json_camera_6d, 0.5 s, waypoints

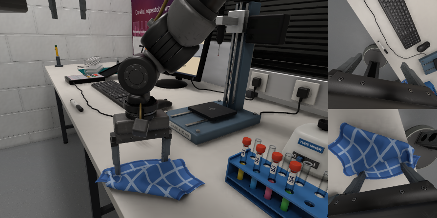R -50 125 461, -2 93 36, -95 9 -31, 99. L -354 -348 751, -2 94 35, 98 10 -19, 110. Camera 295, 2 -94 -35
{"right": {"position": [-0.050, 0.125, 0.461], "rotation": [0.321, 0.345, -0.882, -0.947, 0.093, -0.308], "gripper": 0.099}, "left": {"position": [-0.354, -0.348, 0.751], "rotation": [0.215, -0.340, 0.915, 0.976, 0.098, -0.193], "gripper": 0.110}}

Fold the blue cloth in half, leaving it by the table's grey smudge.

{"right": {"position": [-0.056, 0.131, 0.451], "rotation": [-0.055, 0.356, -0.933, -0.998, -0.041, 0.043], "gripper": 0.099}, "left": {"position": [-0.353, -0.348, 0.751], "rotation": [0.215, -0.340, 0.916, 0.976, 0.099, -0.193], "gripper": 0.110}}
